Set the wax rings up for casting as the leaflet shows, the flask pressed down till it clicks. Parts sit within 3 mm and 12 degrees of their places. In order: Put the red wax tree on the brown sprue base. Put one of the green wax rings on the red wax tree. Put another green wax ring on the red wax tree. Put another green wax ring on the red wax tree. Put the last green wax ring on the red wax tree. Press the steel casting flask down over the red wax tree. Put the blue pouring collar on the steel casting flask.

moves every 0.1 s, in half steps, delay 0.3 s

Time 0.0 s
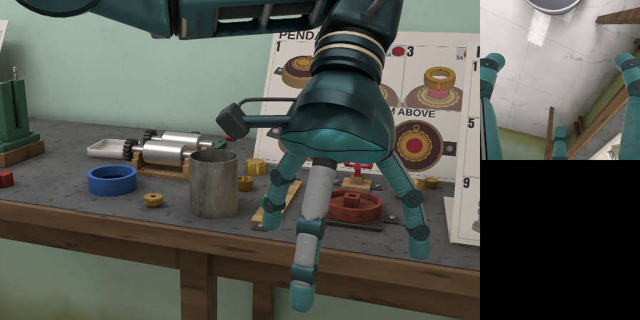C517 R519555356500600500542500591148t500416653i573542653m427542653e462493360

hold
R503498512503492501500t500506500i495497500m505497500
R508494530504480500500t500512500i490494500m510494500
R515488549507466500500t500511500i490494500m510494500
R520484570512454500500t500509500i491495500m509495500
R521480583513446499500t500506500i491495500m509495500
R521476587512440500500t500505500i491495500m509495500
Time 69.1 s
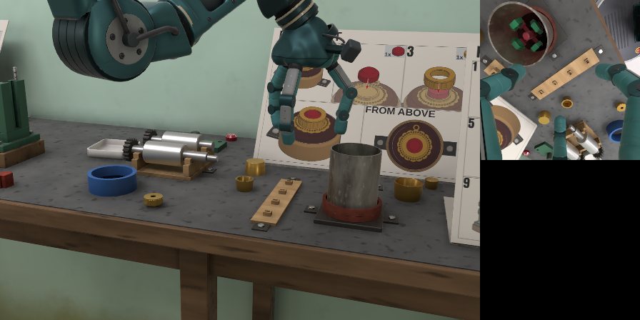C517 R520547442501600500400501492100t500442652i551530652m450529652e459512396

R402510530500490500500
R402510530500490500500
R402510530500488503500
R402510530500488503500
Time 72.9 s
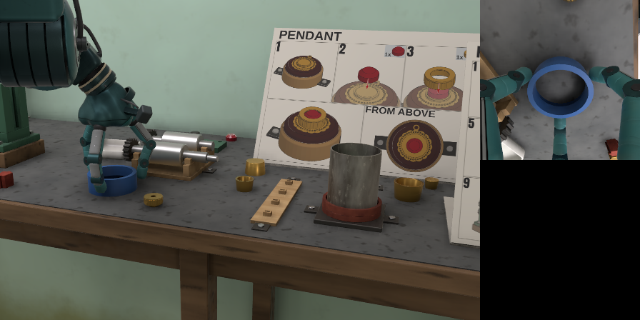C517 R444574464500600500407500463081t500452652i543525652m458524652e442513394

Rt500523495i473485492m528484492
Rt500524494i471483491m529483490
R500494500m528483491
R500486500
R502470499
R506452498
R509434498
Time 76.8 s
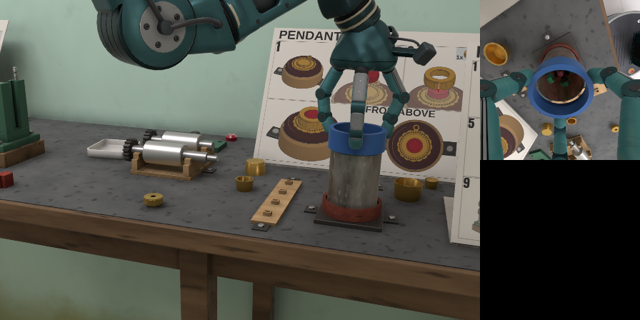C517 R543547436500600500403500474077t500454652i541524652m460523652e472508398

hold
hold
R500502500t500511498i485491497m515492497
Rt500501500i500500501m500500501
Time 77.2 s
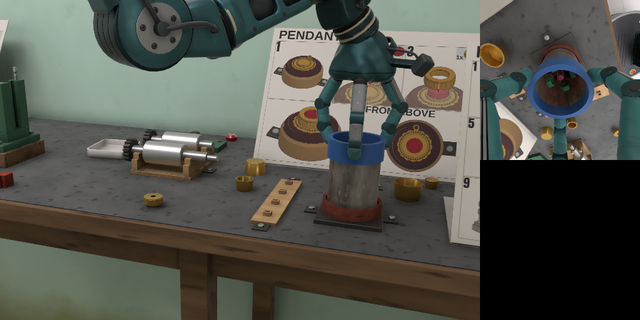C517 R543551436500600500403500474077t500454652i541524652m460523652e471509397

R500500500t500499500i501500500m499500500
R500496500t500499500i501501500m499501500
R500478500t500498500i501501500m499501500
R499454498t500498500i502501500m498501500
R489440493t500491500i507504500m493504500
R477436488t500491500i507504500m492505500
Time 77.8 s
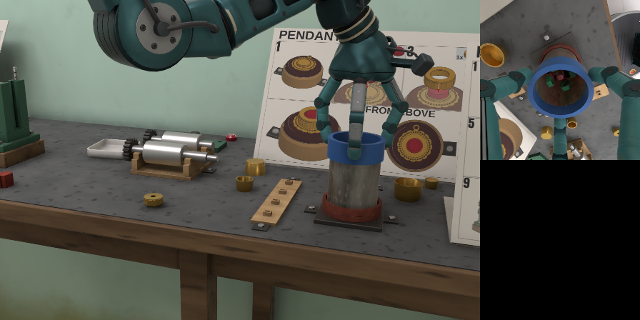C517 R542550436500600500403500474081t500452652i543525653m458524652e471509397

R461444478i505503500
R447452471
R451462473
R462472480
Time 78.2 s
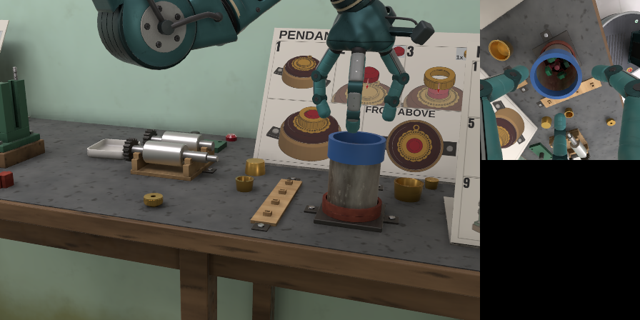C517 R541540435501600500403501474091t500446652i547527653m454526653e472508398

R480486488
hold
hold
hold
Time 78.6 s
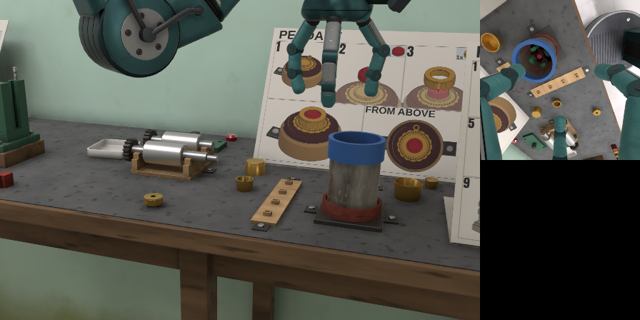C517 R530529429501600500403501474100t500442652i550529653m450529653e467510395

hold
hold
hold
hold
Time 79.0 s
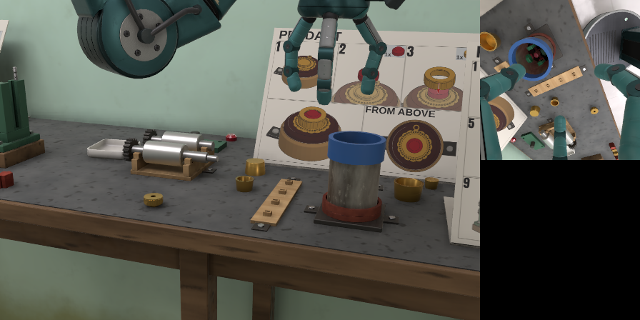C517 R530529428500600500403500474100t500442652i550529653m450529653e467510395

hold
hold
hold
hold
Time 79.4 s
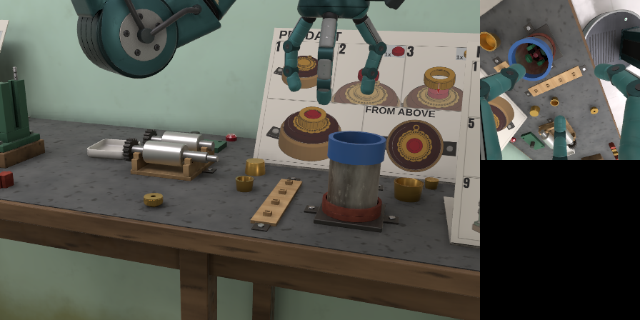C517 R529529428500600500403500474100t500442652i550529653m450529653e467510395

hold
hold
hold
hold
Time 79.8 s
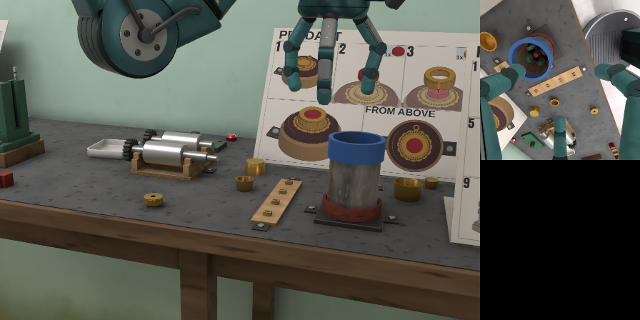C517 R530529428500600500403500474100t500442652i550529653m450529653e467510395

done
